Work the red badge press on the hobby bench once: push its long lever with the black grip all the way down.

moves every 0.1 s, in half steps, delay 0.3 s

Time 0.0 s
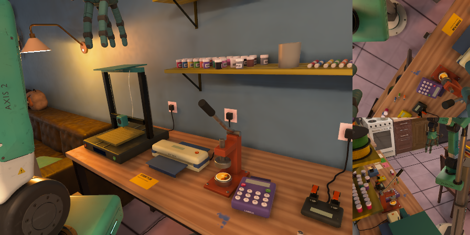C518 R455496405500600500510500600126t518426647i518574647m482574647r482426647e428467343

hold
R508508501500498500500
R520518505500494500500
R541538511500488500500
R559554520500482500500
R574570523500476500500
R582576527500468500500
R582578527500464500500
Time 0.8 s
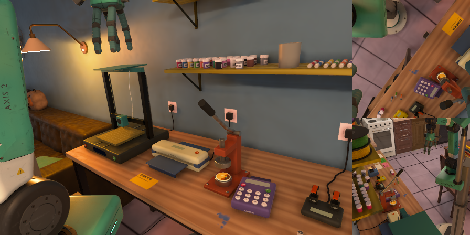C518 R460501406500600500504500600126t518426647i518574647m482574647r482426647e429467343

R582576527500460498500
R578576527500460498500
R576574527500460498500
R574574529502460500500
R572574531502460500500
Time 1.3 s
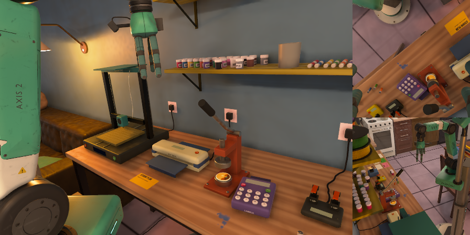C518 R480519413500600500476500597126t518426647i518574647m482574647r482426647e436469351

R572578533500460500500
R575580535500460498500
R575582539500460498500
R573582539502464498500
R567582542500470500500
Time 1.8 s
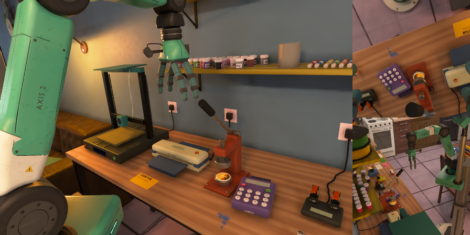C518 R497538420499600500445500584126t518426647i518574647m482574647r482426647e448474361

R561578544500476500500
R551566541500484498500
R536550532502492498500
R519530519
hold
